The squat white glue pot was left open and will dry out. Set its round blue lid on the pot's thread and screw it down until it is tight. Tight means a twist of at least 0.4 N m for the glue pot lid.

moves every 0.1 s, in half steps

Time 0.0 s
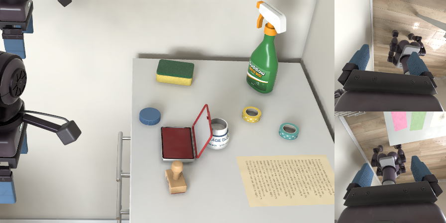C539 R449653389500600500504500400094e417611307 L431661492500600500503500400094e364643538

L500500500500500500477
R511502503503498495500 L515502495e514488504
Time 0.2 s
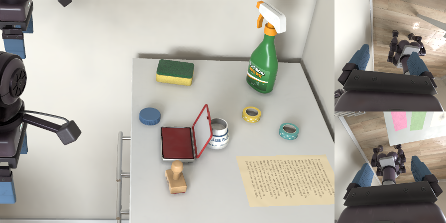C539 R449653389500600500504500400094e417611307 L431661492500600500503500400094e364643538

R528506508506492487500 L539504490e537468509
R544512513510488480500 L564508484e559450508
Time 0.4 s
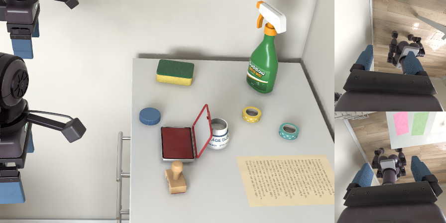C539 R453654390506600503508503400094e417611308 L436662491500600500503500400072e367640539

R558516517513486475500 L586512479e578442500
R569516520512486473500 L599514475e586444485
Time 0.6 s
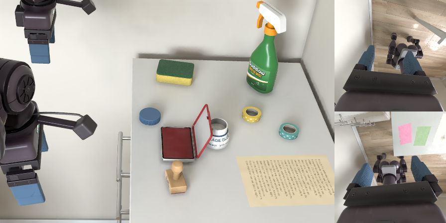C539 R460656392515598509513507401094e417612308 L446664489499600501503501400071e376634539

R578516521514486472500 L603514473e583466463
R581516524514484472500 L605514473
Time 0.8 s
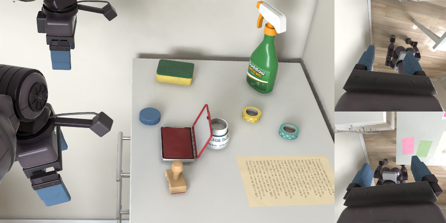C539 R469657395524596515519510402094e417613309 L457666486499600501503501400071e385629535

R581518524514484472500 L605516473
R579518525514484470500 L607516472
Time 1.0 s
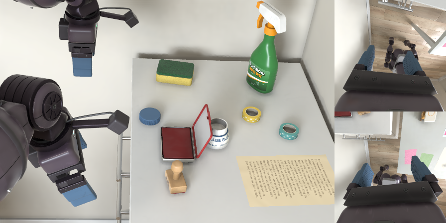C539 R477659397533592521526513404094e417615312 L469667483499600501503501400071e393629528

R576516522514484470500 L606516470
R569514520514484472500 L600514472
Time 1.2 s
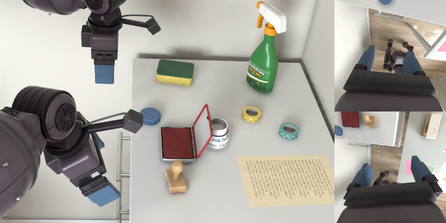C539 R485661400540587528534515407094e418616314 L480669480499600500503501400071e402627520

R562512516514486472500 L595514474499500498500
R549508516514486472500 L583514476
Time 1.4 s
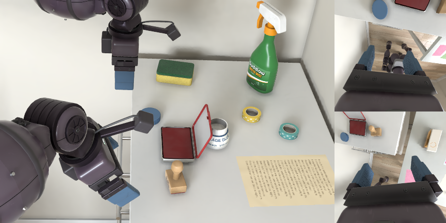C539 R492662402547581535540516410094e418618315 L491671478499600500504500400071e409624511

R540506514513486475500 L567512479
R530504509510490480500 L548508485
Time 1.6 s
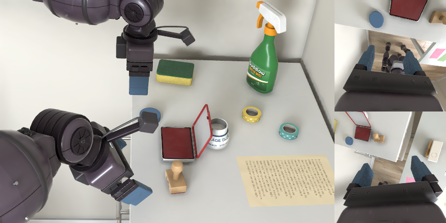C539 R495663403551576540545516412094e417620316 L496671476499600500504500400071e414621503

R521502506508494485500 L532504490
R510502505504496492500 L519504494
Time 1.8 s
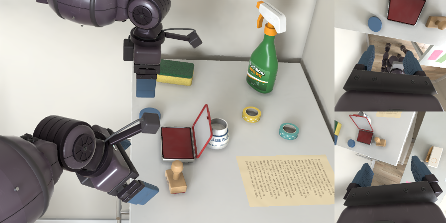C539 R498663404555572544548516414094e417621316 L500672475500600500504500400071e417619498

R503500503501498497500
R500500500
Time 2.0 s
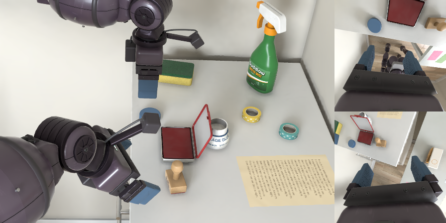C539 R498663404555571544549516414094e417621316 L501672475500600500504500400071e418618496

hold
hold
hold
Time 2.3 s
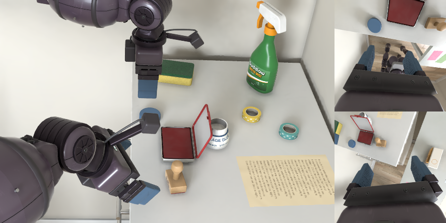C539 R498663404555571544549516414094e417621316 L501672475500600500504500400071e417619496

Re498510501 L500498500
R500498500
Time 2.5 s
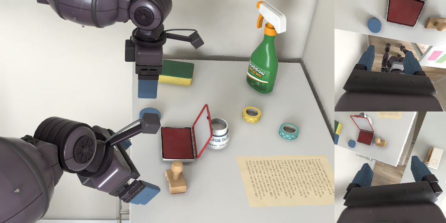C539 R498663404555571544549516414094e416622316 L501672475500600500504500400071e417619497

Re501508497 Le501506508
Re505508496 Le501508510
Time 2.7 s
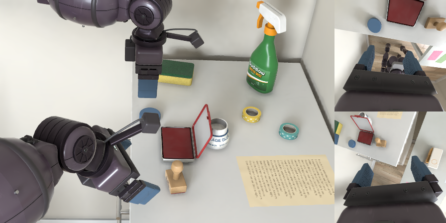C539 R498663404555571544549516414094e417623316 L501672475500600500504500400071e418619497

Re504512494 Le501514510
Re504510494 L501496502e501514510
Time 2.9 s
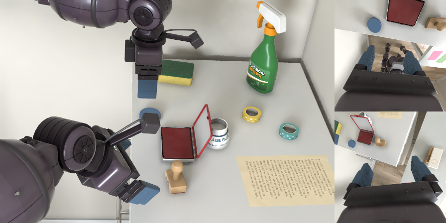C539 R498663404555571544549516414094e417624316 L501672475500600500504500400071e418621498

R500498500e506512494 Le502518512
Re508514493 L500498500e504520513
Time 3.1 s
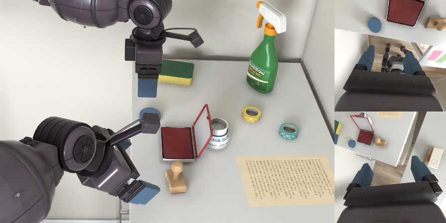C539 R498663404555571544549516414094e418625315 L501672475500600500504500400071e418623500

R501498502e510518491 Le505524515
Re510520491 Le505526517
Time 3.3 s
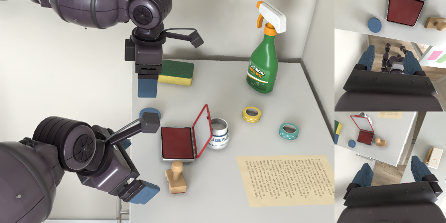C539 R498663404555571544549516414094e419627314 L501672475500600501504501400071e419625501

R500498500e512522490 L500498500e505528517
R502496499e513522489 Le508530518
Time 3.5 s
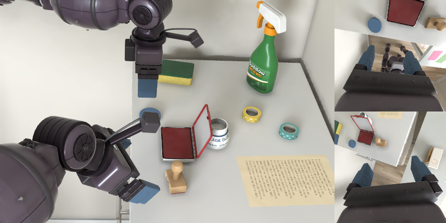C539 R498663404555571544549516414094e420630313 L501672475500600500504500400071e419628503

Re515524489 Le509532520
R501498502e517526488 L500498500e511534522
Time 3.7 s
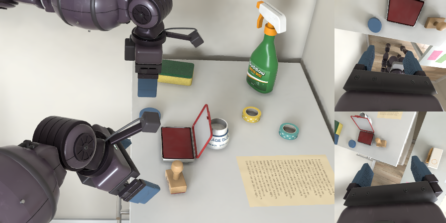C539 R498663404555571544549516414094e422632312 L501671475500600500504500400071e420632505

Re519526488 Le514536523
Re521528487 Le516538522
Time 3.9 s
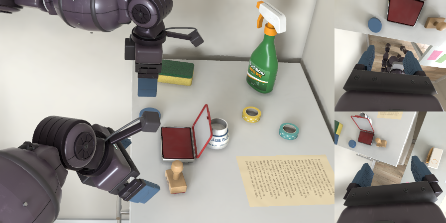C539 R498663404555571544549516414094e424635311 L501671475500600500504500400071e422636508

R500498500501500497500e523528486 Le516538522
Re524528488 Le517538522
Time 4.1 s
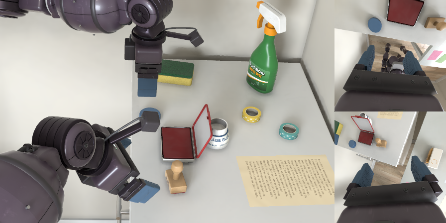C539 R498663404555571544549516414094e426639309 L501671475500600500504500400071e423640510

Re526530490 L501496502e519538521
Re529530491 L501498502e519538521
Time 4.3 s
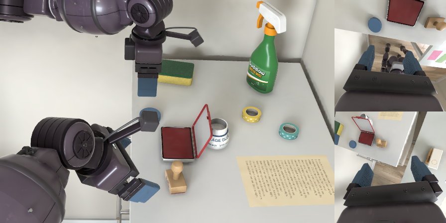C539 R498662404555570545549516414094e429642308 L501671475500600500504500400071e425644513

Re529530493 L500500500500502500500e521540520
R501498502e532530494 Le523540518
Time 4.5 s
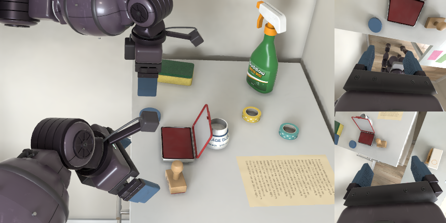C539 R498663404555570544549516414094e432645307 L501671475500600500503500400071e428649515

Re532532494 Le524540517
Re534532495 Le526538517
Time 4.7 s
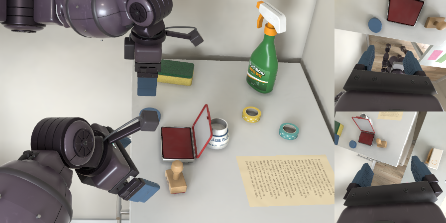C539 R498662404555570545549516414094e435649306 L500671475501600501503500400071e431653517

Re534534495 L502500499498500501500e528532521
Re535534497 Le528518529
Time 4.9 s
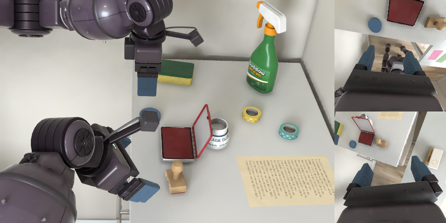C539 R498662404555570545549516414094e439653305 L501671475501600500503500400071e434657519

Re537532499 Le527510533
R501500502e538534500 Le527508531
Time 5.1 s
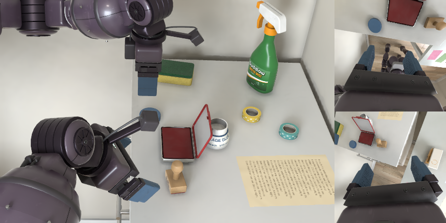C539 R498662404555570544549516414094e443656305 L501671475501600500503500400071e437658522

R501502502e539534502 L500502500e526508529
Re539534502 Le526508527
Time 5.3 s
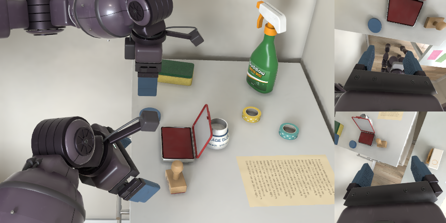C539 R498663404555570544549516414094e447660305 L501671475500600500503500400071e439659526

R500502500e539534504 L500500500500500500500e526510523
Re540534506 L501500502e526512521
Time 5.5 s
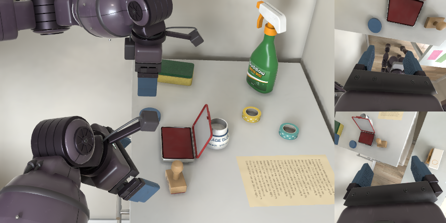C539 R498663404555570545549516414094e451664305 L501671475500600500503500400071e442660528

Re538532509 Le523510518
Re532526509 L500502500e519506515
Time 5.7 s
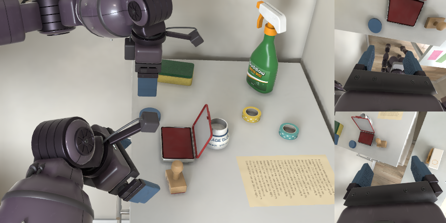C539 R498663404555571544549516414094e456668306 L501672475500600500503500400071e445661530

R500500500500500500500e525520507 Le514504512
Re521518508 Le511504509
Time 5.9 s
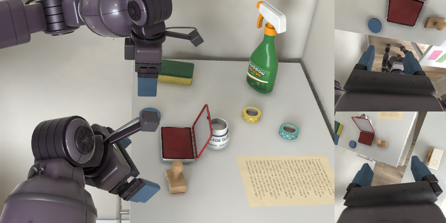C539 R498663404555570544549516414094e459670306 L501671475501600500503500400071e447661532

R501504502e519518507 Le511504507
Re516516505 L500506500
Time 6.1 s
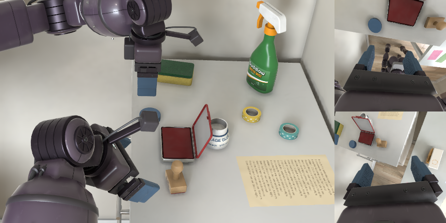C539 R498663404555570544549516414094e461672307 L501672475500600500503500400071e448662533

R500504500
R500502500e509508503 L500502500e504500505
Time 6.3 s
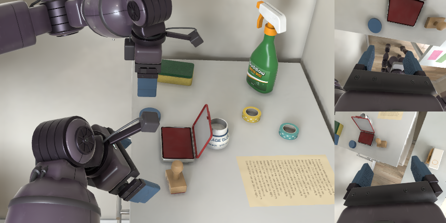C539 R498663404555571544549516414094e462673307 L501672475500600500503500400071e448663533

R500502500e508508504 L500502500
hold
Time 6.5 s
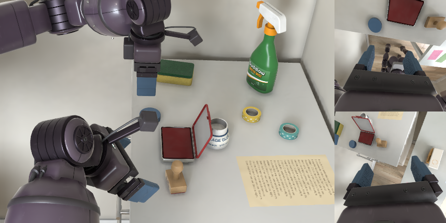C539 R497663404555570544549516414094e463674308 L500671475501600500503500400071e449662534

hold
hold
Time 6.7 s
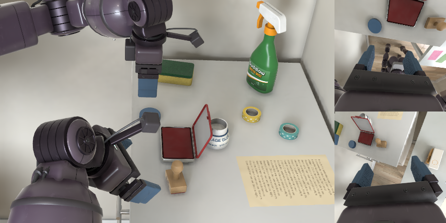C539 R498663404555570544549516414094e463674308 L501672475500600500503500400071e449662534

hold
L502506499
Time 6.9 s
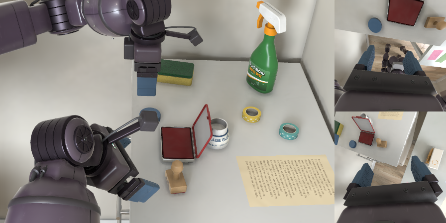C539 R498663404555570544549516414094e463674308 L500671475501600500503500400071e449662534

hold
L514502498e505492496
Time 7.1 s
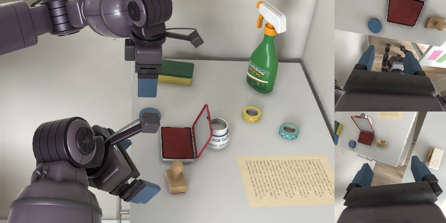C539 R498663404555571544549516414094e463674308 L501672475500600500503500400071e449662534

L534508495e511482488
L560518491e520470479
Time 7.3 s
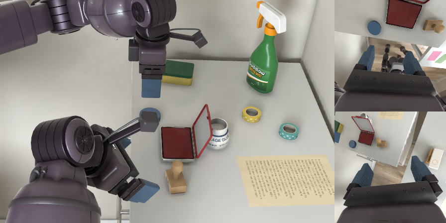C539 R498663404555570544549516414094e463674308 L504673475500600500503500400071e450661532

L580520489e528460468
L595522488500500500500e534454455
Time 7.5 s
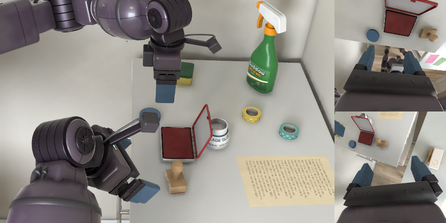C539 R498663404555571544549516414094e463674308 L513675474500600500503500400071e453656529

L601522489e539466444
L599522494e542486436
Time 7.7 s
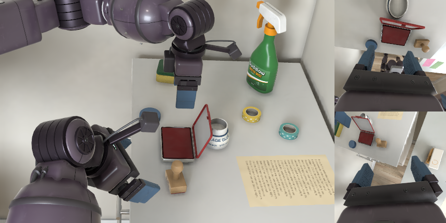C539 R498663404555570544549516414094e463674308 L524677472499600500503500400071e457652523

L591522496
L579520498
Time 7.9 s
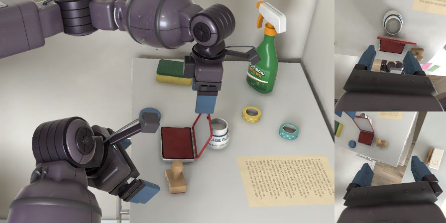C539 R498663404555571544549516414094e463674308 L531679472499600500503500400071e462652516

L565512498
L546508500
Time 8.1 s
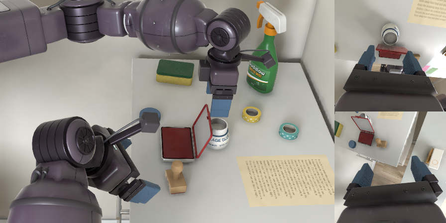C539 R498663404555570544549516414094e463674308 L541681472499600500503500400071e465652509

L532508500
L517508501
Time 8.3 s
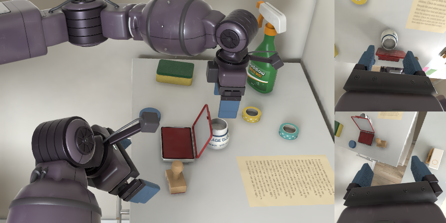C539 R498663404555571544549516414094e463674308 L545682472500600500503500400071e467652505

L506502500500500500500
hold
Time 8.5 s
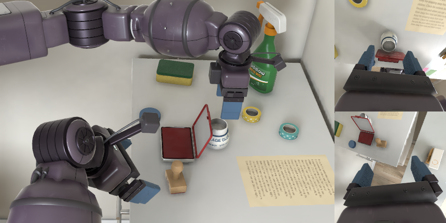C539 R498663404555571544549516414094e463674308 L545682472500600500503500400071e467652504

L500500500
hold
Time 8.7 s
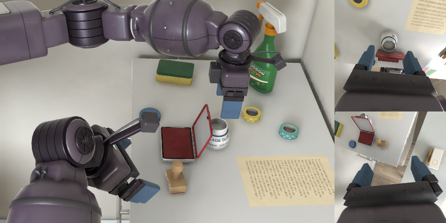C539 R498663404555570544549516414094e463674308 L545682472500600500503500400071e467651504

hold
hold
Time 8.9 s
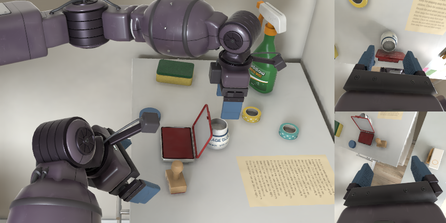C539 R498663404555571544549516414094e463674308 L545682472500600500503500400071e467652504

Le499482503
L502500499e497466503
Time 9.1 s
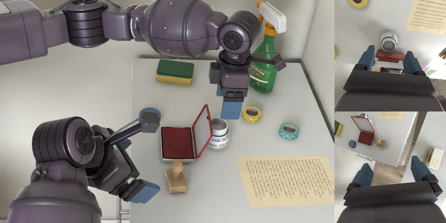C539 R498663404555571544549516414094e463674308 L545682472500600500503500400071e467650504

Le497464503
Le496468501
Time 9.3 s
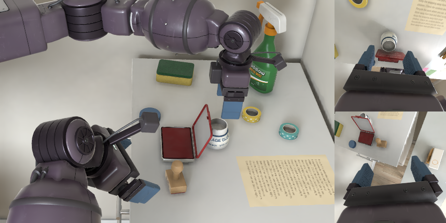C539 R498663404555570545549516414094e463674308 L546682472500600500503500400071e466646505

L500500500e497466499
Le496464499
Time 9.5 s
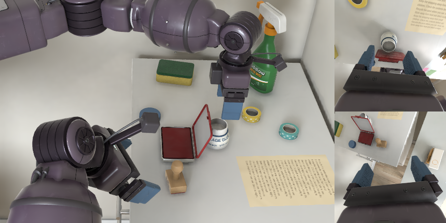C539 R498663404555571544549516414094e463674308 L546682472499600500503500400071e466642505

Le495466497
L502502499e496466493
